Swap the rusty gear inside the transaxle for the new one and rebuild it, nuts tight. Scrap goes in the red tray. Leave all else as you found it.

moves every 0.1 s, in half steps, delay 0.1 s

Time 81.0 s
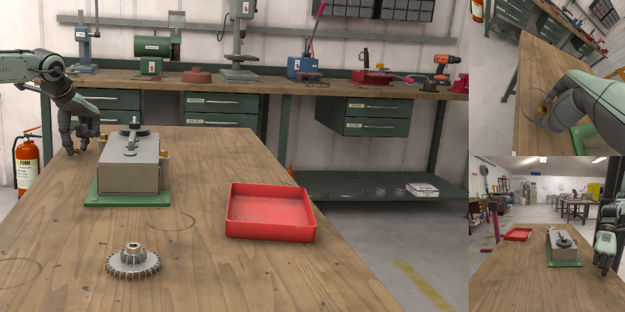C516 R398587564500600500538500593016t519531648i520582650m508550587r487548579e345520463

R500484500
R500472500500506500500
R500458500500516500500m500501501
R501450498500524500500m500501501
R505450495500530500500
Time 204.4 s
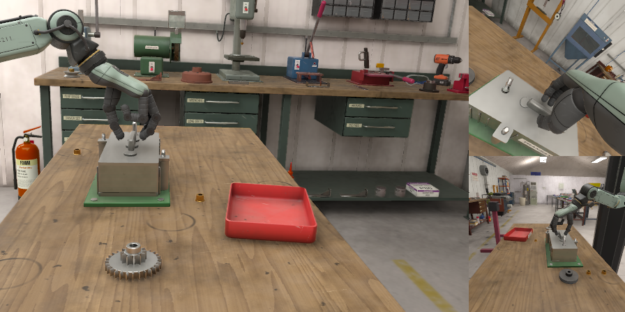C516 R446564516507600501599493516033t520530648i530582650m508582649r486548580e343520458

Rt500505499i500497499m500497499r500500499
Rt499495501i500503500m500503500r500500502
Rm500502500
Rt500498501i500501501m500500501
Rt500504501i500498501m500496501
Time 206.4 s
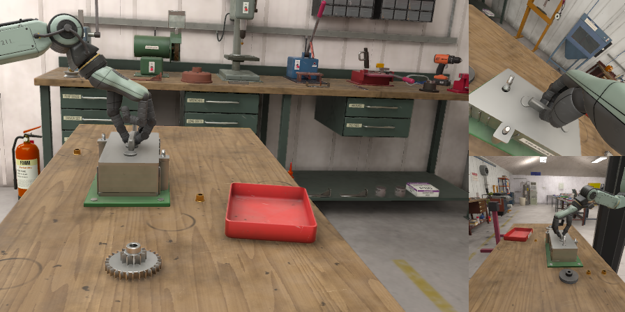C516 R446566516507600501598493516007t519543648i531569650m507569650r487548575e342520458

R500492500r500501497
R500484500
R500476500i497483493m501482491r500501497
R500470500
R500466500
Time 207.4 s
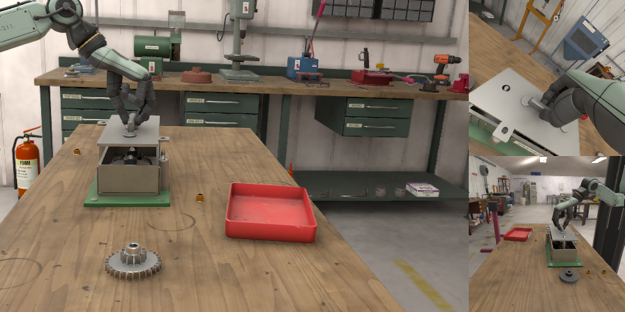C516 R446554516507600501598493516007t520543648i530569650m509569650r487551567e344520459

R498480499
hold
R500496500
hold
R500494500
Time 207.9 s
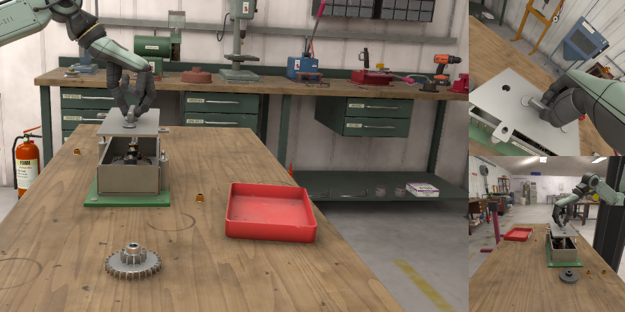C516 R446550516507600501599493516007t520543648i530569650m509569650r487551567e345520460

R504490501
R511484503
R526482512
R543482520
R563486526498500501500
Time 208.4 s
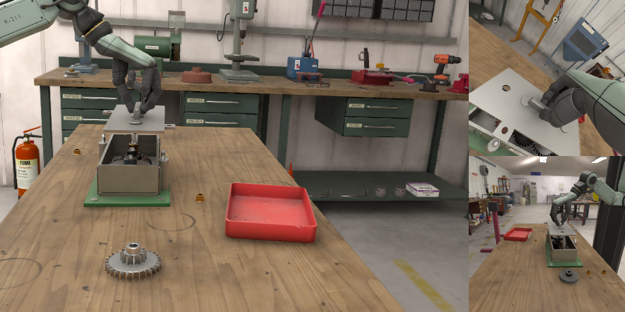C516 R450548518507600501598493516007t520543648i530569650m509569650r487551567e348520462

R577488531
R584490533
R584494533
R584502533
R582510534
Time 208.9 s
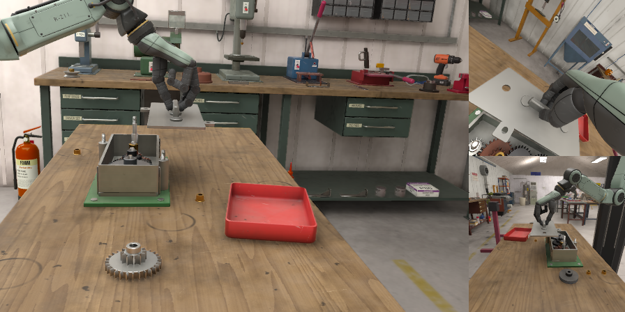C516 R472547527506600500599494516007t520543648i530569650m509569650r487551567e367516473

R575528531
R568546527
R553564521499498498500
R540574516
R524580512
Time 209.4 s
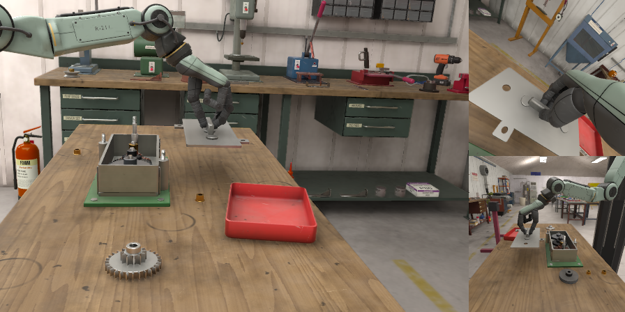C516 R491561535505600499598495517007t520543648i530569650m509569650r487551567e383508481

R515578508
R507570504
R502558499
R498542501
R498528499
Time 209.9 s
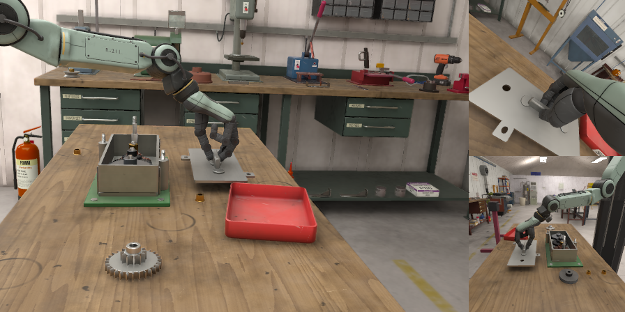C516 R494580536506600500598494517007t520543648i530569650m509569650r487551567e389504485

R498518499
R498512501
R498504501500500500500
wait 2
R498502499t502518494i499492497m499491496r500501500
Rt499500500i500499500m500499500r500499500
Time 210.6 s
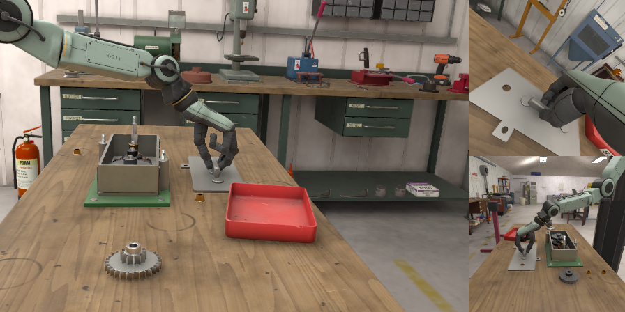C516 R494585536506600500598494517007t520543648i530569650m509569650r487551567e391503486

Rt500499500i500501500m500501500r500499500
Rr500499500
Rt500500499i500501499m500501499r500501500
Ri500501500
Rt500496500i500505500m500505500r500500501
Rt500491500i500509500m499510500r500498506
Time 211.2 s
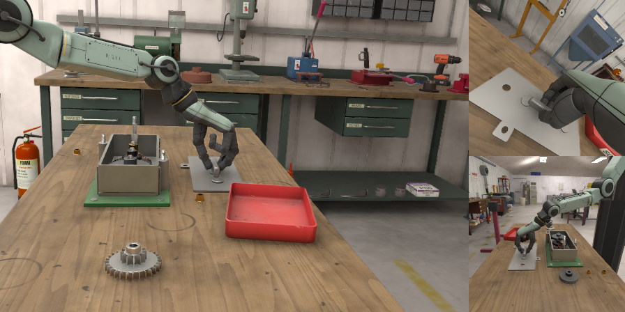C516 R494585536506600500598494517012t520540648i530572650m509571650r487551567e391503486

Rt500489500i500510500m499511500r500497507
Rt500493500i500506500m499507500r500498507
Rt500498500m500502500r500500506
Rr500501505
R500498500
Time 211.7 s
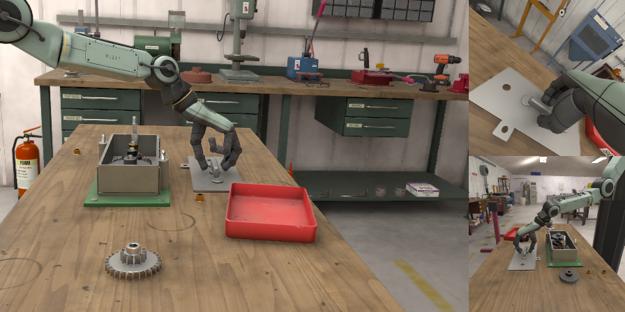C516 R494585536506600500598494517033t520530648i530582650m508582650r487548576e391503486

hold
R500498500
R500496500
R500490500
R500482500
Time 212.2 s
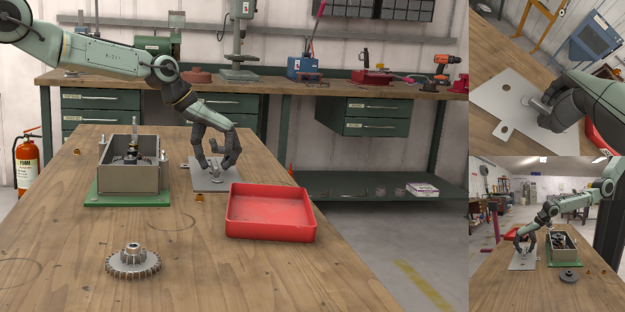C516 R494585536506600500598494517032t520531648i530582650m508582650r487549579e390503485

R498466501500502500500
R498448499500506500500
R490434492501510502500
R478428481501516504500
R465428470501520504500
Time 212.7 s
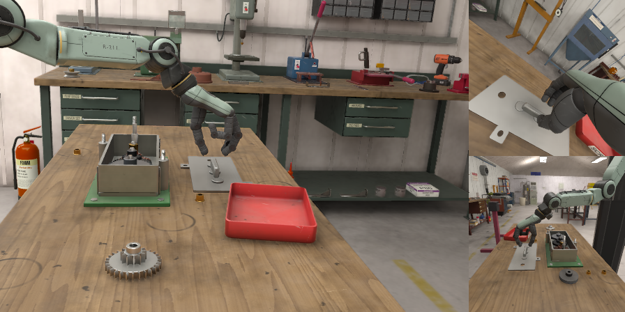C516 R493574535506600500599494513032t520531648i530582650m508582650r487549579e387506484

R448440452501524504500
R432456440501524504500
R423474432499524504500
R421488430499522504500
R421498430499520504500
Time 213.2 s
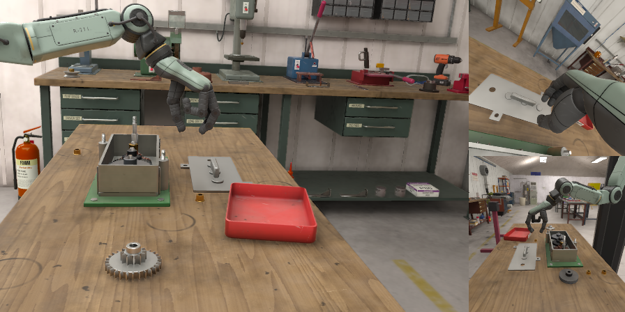C516 R478559522504600501600497492032t520531648i530582650m508582650r487549579e372514476

R420504428499520502500
R420508428499520502500
R423512432499520504500
R435520443499520504500
R453524457499516504500
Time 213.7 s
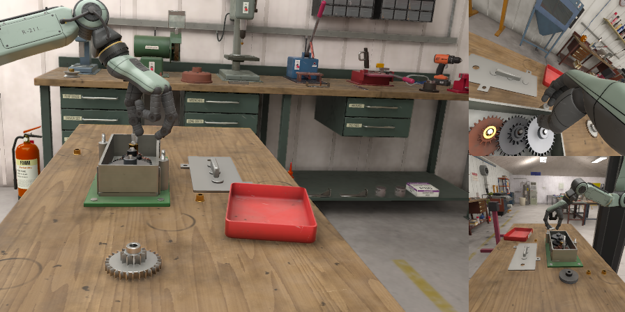C516 R456560503502600501596499473032t520531648i530582650m508582650r487549579e352519464

R472524474499510502500
R489520489499506502500
R495512497
hold
hold
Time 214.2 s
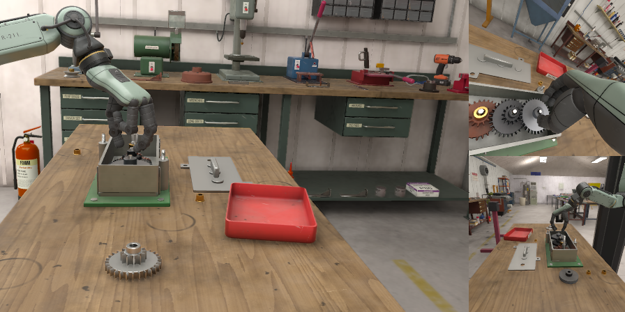C516 R449565496500600501594500465032t520531648i530582650m508582650r487549579e346520460

R500508500t500498500i501501500m500501500
R502518499t500495500i501505500m500505500
R502530499
R500534500i500503500
R499528498
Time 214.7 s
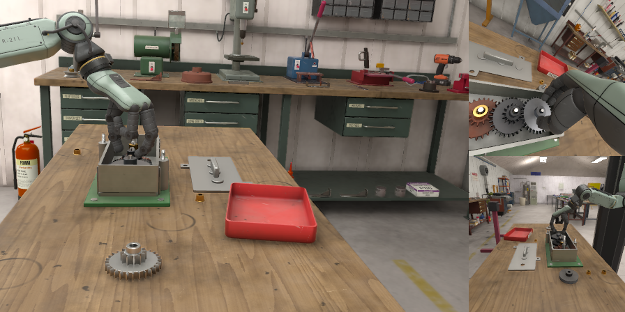C516 R450568496500600500594501465040t520527648i531586650m508586650r487549579e346520460

R500518500
hold
hold
hold
R500500500t500503500i500497500m500496500
Rt500505500i500496500m500495500
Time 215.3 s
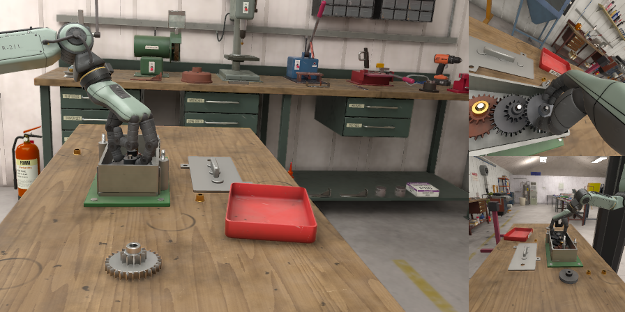C516 R449573496500600500594500465042t520526648i531586650m508587650r487549579e345520459

Ri500496500m500495500
Rt500504500i500496500m500495500
Rt500503500i500496500m500495500
Rt500503500i500496500m500495500
Rt500503500i500496500m500495500
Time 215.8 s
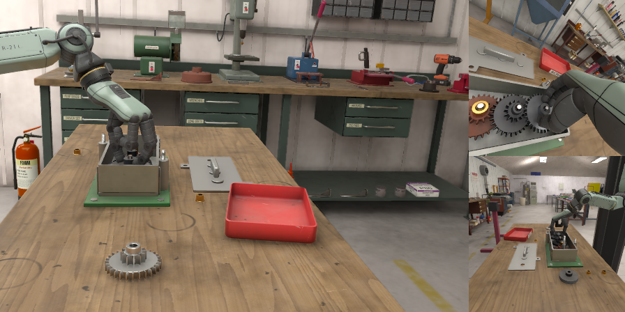C516 R449573496500600500594500465029t520532648i531580650m508579650r487549579e345520459

Rt500503500i500496500m500495500
Rt500499500i500496500m500499500
Ri500496500
Rt500501500i499500500m500498499
Rt501515497i499494498m499492497r500500499
Rt502526493i498489496m499487495r500500496
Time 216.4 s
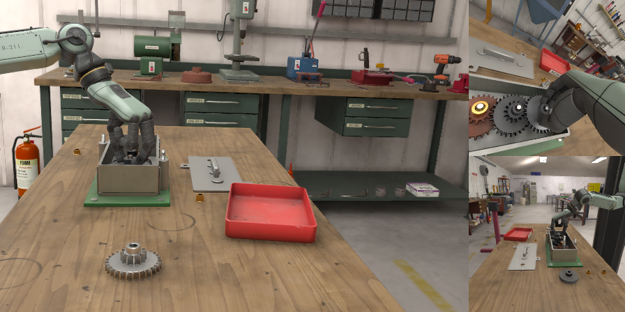C516 R450573496500600500594500465024t520533649i531575650m508575650r487549579e345520459

Rt502522494i499490497
Rt502524492i498489496m499487495r500500496
Rr500500497
R500498500r500500497
R500492500r500501497
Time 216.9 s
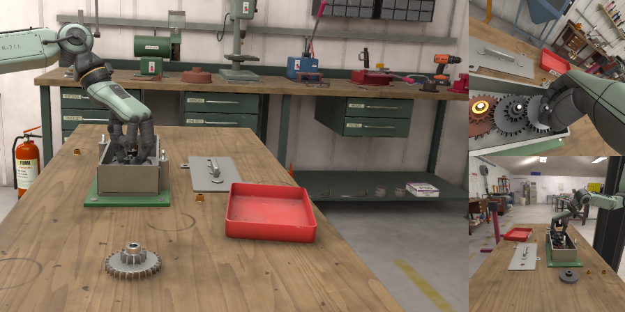C516 R449573496500600500594501465019t520536648i531574649m507574650r487549574e345520459

R500486500
R500478500t502526490i498487495m500486493r500501497
R500472500t502530489i498485495m500484493r500501497
R500462500t503533487i497483494m500483492r500501497
R500462500r500501498
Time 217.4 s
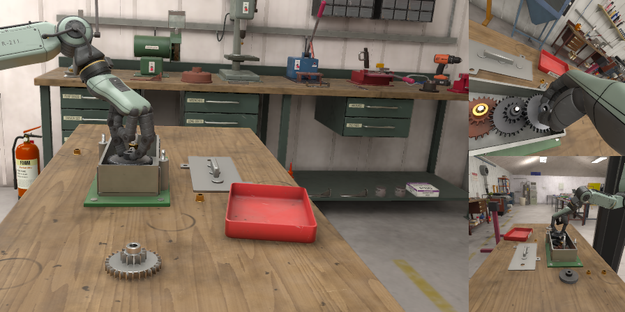C516 R449568496500600500594500465019t520536648i531574649m507574650r487551569e346520460

R500472500
R500484500
hold
hold
hold
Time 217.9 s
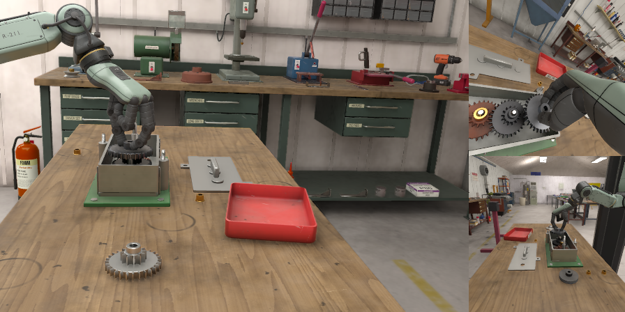C516 R449564496500600500594500465019t520536648i530574649m508574650r487551568e346520460

R499490498
R503482497
R509472489
R519466480
R534468466
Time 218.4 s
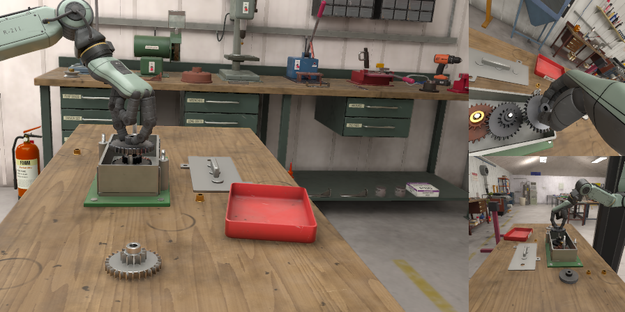C516 R451560495500600500594500465019t520536648i530574649m508574650r487551568e347520460

R548472454
R557480443t502533487
R560488440
R562494440
R560500440
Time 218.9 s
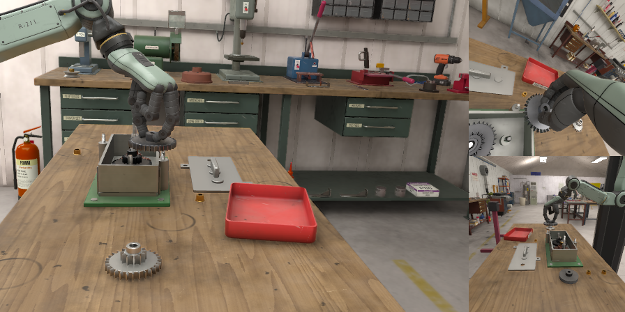C516 R466555481499600501594501465019t520536648i530574649m508574650r487551568e355519462

R558512441
R555524444
R551540451
R543554459
R529566471
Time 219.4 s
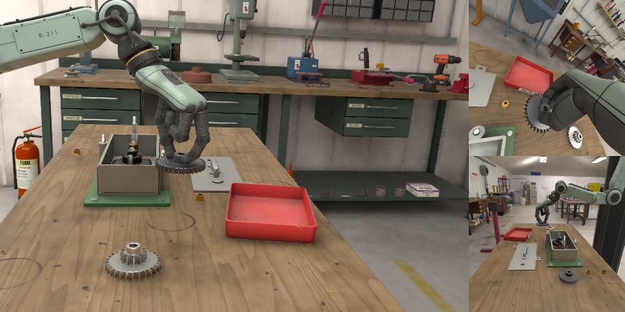C516 R481562466499600501594501465019t520536648i530574649m508574650r487551568e367517461

R519572480
R509568489
R503558495
R500542500
R499530502
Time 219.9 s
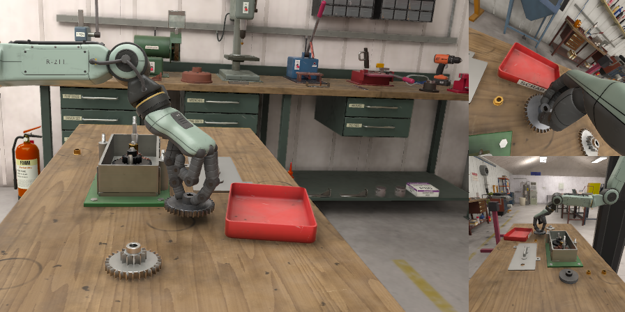C516 R485580462499600500594501465019t520536648i530574649m508574650r487551568e371516460

R499520502
R498512501
R498504501
hold
hold
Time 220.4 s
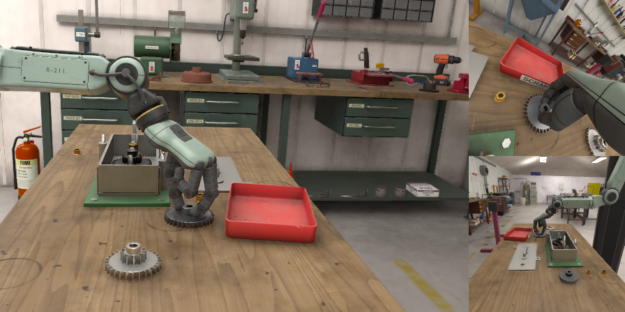C516 R485585462500600500594501465019t520536648i530574649m508574650r487551568e371516460

R500500500t501525491i499488496m500487494
Rt500509498i500496499m500495498
R500498500t500499500i500501500m500501500
hold
Ri499501500m500501500
Rt500500499i499501500
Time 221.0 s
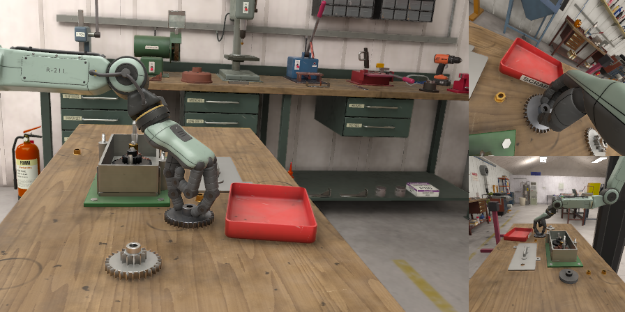C516 R486585462500600500594500465024t520534649i530576650m508576650r487551568e371516460

Rt500498500i500503500m500503500
Rt500494500i500507500m500508500r500499503
Rt500491500i500511500m500512499r500498507
Rt500493500i500507500m500508499r500497508
Rt500497500r500499507
Rr500499505
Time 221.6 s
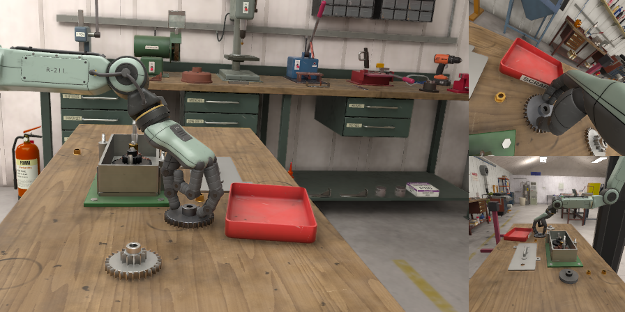C516 R486585462500600500594500465043t519525648i530587650m508587649r487548575e371516460

hold
R500498500r500500502
hold
R500496500
R500494500
R498486501
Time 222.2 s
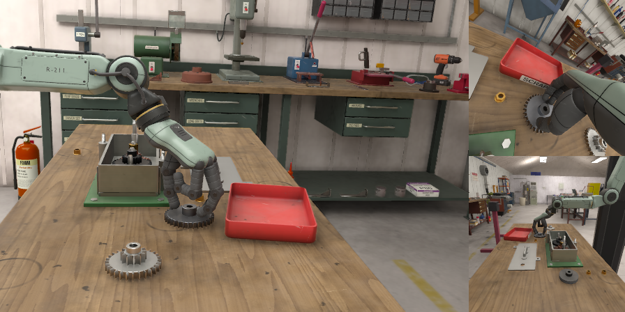C516 R486585462500600500594500465043t519525648i530587650m508587649r487548579e371516460

R498474501
R497452503500504500500
R494432508500508500500
R482420526498510501500
R466418544498512501500
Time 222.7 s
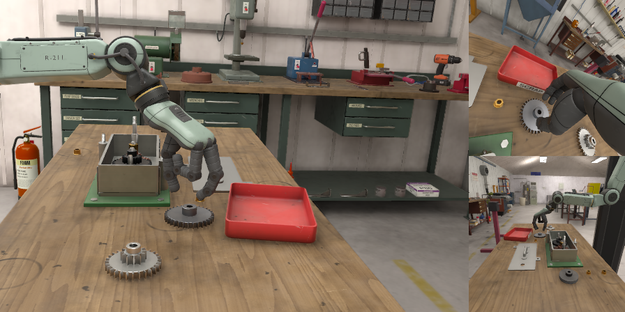C516 R485574463500600500592500462043t519525648i530587650m508587649r487548579e369516460

R453432563500514500500
R444452577501516502500
R436472586501514502500
R435486588501512502500
R435496588501512502500
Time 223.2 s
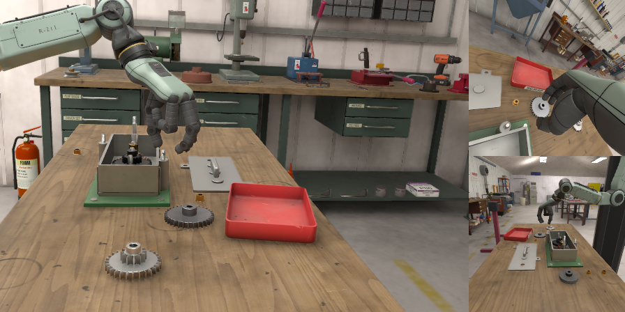C516 R472558480501600500587499450043t519525648i530587650m508587649r487548579e363518464

R435502588501512502500
R433508591501512502500
R437512588501512502500
R444520575501510502500
R454526560501510502500
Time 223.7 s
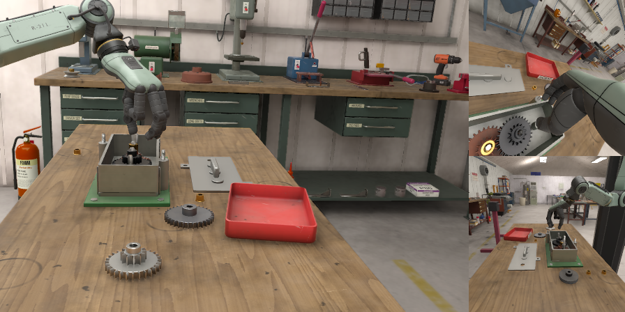C516 R454559504501600500580499440043t519525648i530587650m508587649r487548579e358518469

R471526539501508504500
R488522518
R497514505501502502500
hold
hold
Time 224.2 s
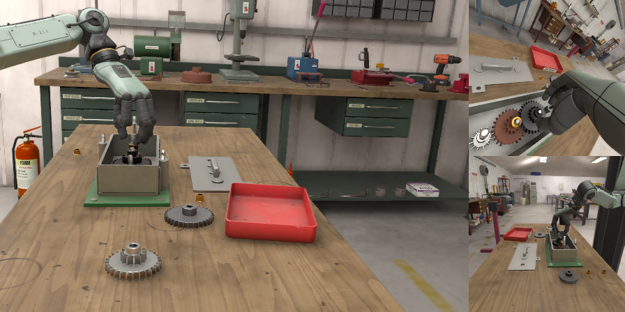C516 R447565513500600500577500436043t519525648i530587650m508587649r487548580e358518472

R498500501
hold
hold
R500508500500502500500t500496500i500505500m500504500
R500516500500504500500t500495500i500506500m500505500
R500526500500504500500
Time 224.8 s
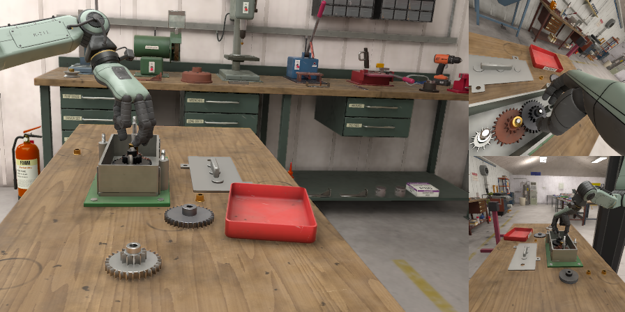C516 R447566513500600500576500435047t519524648i530589650m508589649r487548580e358518472

R500536500500506500500
R499540498
R500534500
R500526500
R500516500
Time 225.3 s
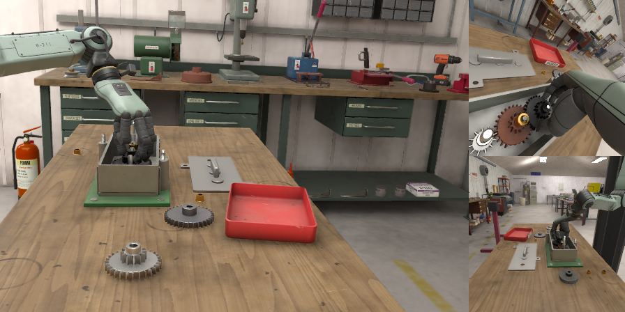C516 R447575513499600500574500432053t519521648i530592650m508592649r487548580e358518472

hold
R500502500
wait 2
Rt500504500i501497500m500497500
R500500500t500506500i500496500m500496500
hold
Rt501500500i500501500m500496500
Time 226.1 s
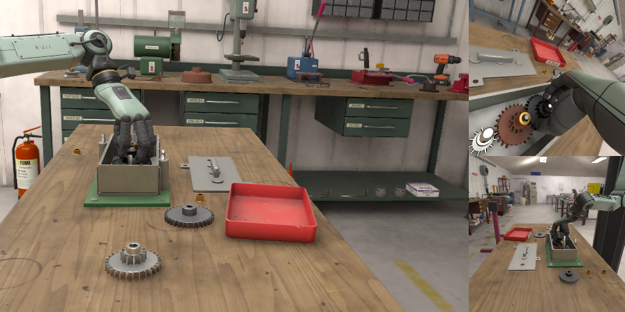C516 R447576513500600500574500432048t519522649i531590650m508589649r487548579e358518472

Rt500499500m500496500
Rm500496500
Rm500496500
Rm500496500
Rm500496500
Rt501507499i500497500m500498499
Rt501509499m500498499r500500498
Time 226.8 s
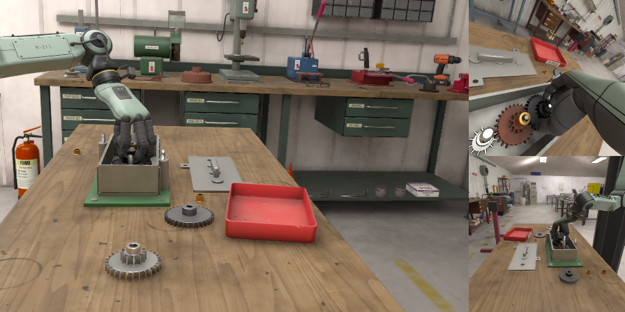C516 R447576513500600500574500432047t519521649i531592650m508582650r487548580e358518472

Rt501508499r500500497
Rt500505500i500497500m500497500
Rt500506499i500496499m500496499r500500498
Rt500507499m500495499
Rt500508499i499496500m500494499r500501498
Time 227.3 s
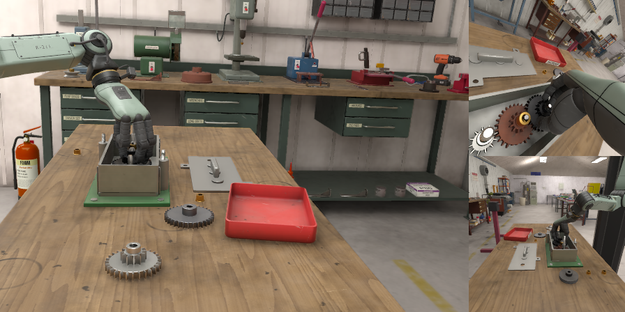C516 R447576513500600500574500433038t520527648i531586649m508582650r487549576e358518472

Rt500509498m500493498
Rt500510498i500497500m500492498
Rt501512498i500496499m500491497r500500499
Rt501513498
Rt501514497i499496499m500490497r500500498
Rt501515497i499496499
Rt501516497m499489497r500501498
Rt501517496i500495499r500501498
Rt501518496i500494499m500488496
Rt501519496m500488496
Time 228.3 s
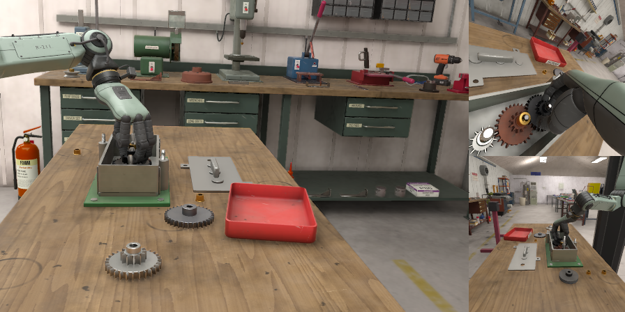C516 R447576513500600500574500433035t520528648i531584649m507581650r487550571e358518472

Rt500520495i499494499m500487496r500500499
hold
R500498500t500522495i499493499m500486495r500501498
R500490500t501523494
R500482500
R500472500t501525493i498491498m499485494
R500462500m499484494
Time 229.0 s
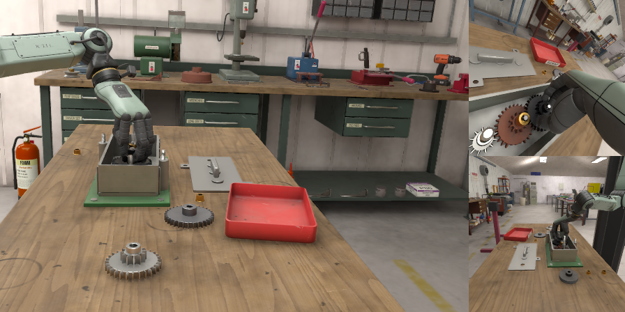C516 R447575513499600500574500432034t521529648i531583650m508581650r487551569e358518472

R500454500t501526492
R500456500t501527492i499490497m500483493
R500462500t501528492
R500474500t501529491i499489497m500482492
hold
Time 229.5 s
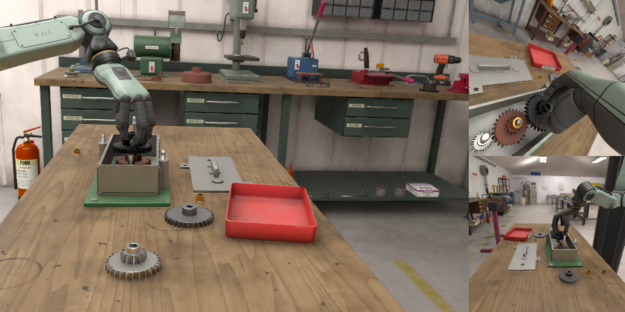C516 R447565513500600500574500432034t521529648i531583649m508581650r487551569e358518473

Rt501531490i498489497m499481492
hold
Rt501533489i498488497m499480492
R499494498
R500488494t501534488i498487496r500500499
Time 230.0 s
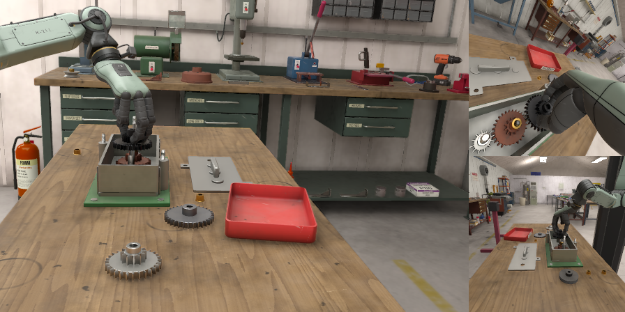C516 R447564513499600500574500433033t521529648i531582649m508581650r487551569e359517473

R501482481t502535488m499479491
R505480465502498499500
R508484446
R509488427500498500500
R510492416
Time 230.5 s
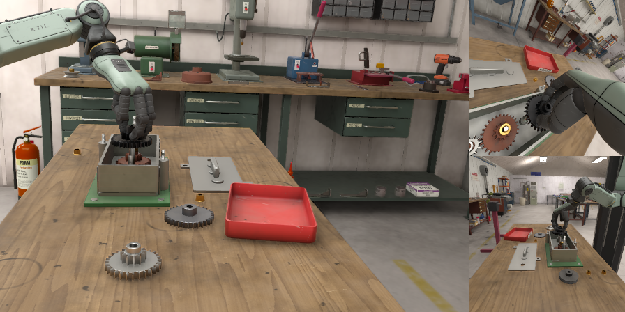C516 R448560505499600501574501433033t521530648i531582649m507581650r487551568e357518469

R514496413499498498500
R513498411
R513496409498498499500
R513496409
R513498409t501535488
